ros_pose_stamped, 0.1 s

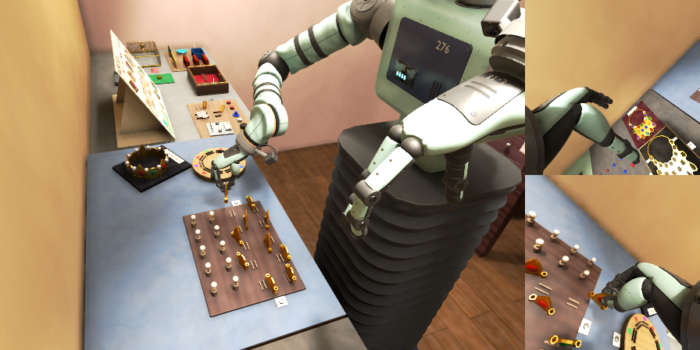R 431 -139 80, 1 0 -100, 97 -23 1, 0, tips 13 32 105, 20 45 106, 6 45 106. L 420 374 461, 0 0 -100, -100 0 0, 81, tips 13 10 103, 18 -89 104, 3 -90 105. Base. Camera 615 533 651, -31 -73 -61, -94 34 6
right_pose: {position: {x: 0.4309, y: -0.1391, z: 0.0805}, orientation: {x: 0.785, y: 0.620, z: 0.004, w: 0.001}}
right_gripper: {position: 0.0003}
right_thumb: {thumb_x: 0.0130, thumb_y: 0.0324, thumb_z: 0.1047}
right_index: {index_x: 0.0200, index_y: 0.0452, index_z: 0.1058}
right_middle: {middle_x: 0.0058, middle_y: 0.0453, middle_z: 0.1057}
left_pose: {position: {x: 0.4202, y: 0.3739, z: 0.4615}, orientation: {x: 0.707, y: -0.707, z: 0.001, w: 0.001}}
left_gripper: {position: 0.0806}
left_thumb: {thumb_x: 0.0127, thumb_y: 0.0103, thumb_z: 0.1033}
left_index: {index_x: 0.0178, index_y: -0.0890, index_z: 0.1043}
left_middle: {middle_x: 0.0034, middle_y: -0.0895, middle_z: 0.1053}
base: {forward: 0.0000, left: 0.0000, turn_left: 0.000}

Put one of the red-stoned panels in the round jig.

right_pose: {position: {x: 0.4102, y: -0.1854, z: 0.0876}, orientation: {x: 0.766, y: 0.642, z: 0.007, w: 0.006}}
right_gripper: {position: 0.0000}
right_thumb: {thumb_x: 0.0139, thumb_y: 0.0400, thumb_z: 0.1024}
right_index: {index_x: 0.0191, index_y: 0.0411, index_z: 0.1044}
right_middle: {middle_x: 0.0054, middle_y: 0.0424, middle_z: 0.1041}
left_pose: {position: {x: 0.4196, y: 0.3729, z: 0.4620}, orientation: {x: 0.707, y: -0.707, z: 0.000, w: 0.000}}
base: {forward: 0.0001, left: 0.0001, turn_left: 0.000}
